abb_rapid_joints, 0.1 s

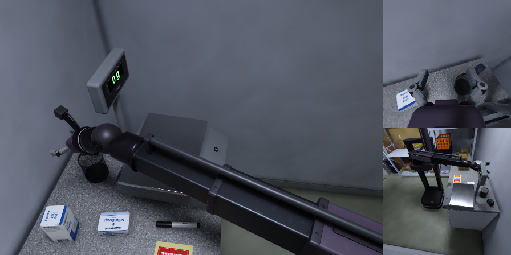R joints -69 164 164 11 -28 167, 386 921 247, 23 86 -46, 96 -26 0, 70. Torso joints 707. Camera -65 496 830, 68 9 -72, 13 -99 -1
MoveAbsJ [-68.9,164.1,164.1,11.4,-27.9,167.4], vmax, fine, tool0;
g_MoveTo 69.8;
Set_torso [706.8];

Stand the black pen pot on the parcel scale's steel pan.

MoveAbsJ [-68.9,164.4,164.4,11.2,-28.2,167.5], vmax, fine, tool0;
Set_torso [678.8];
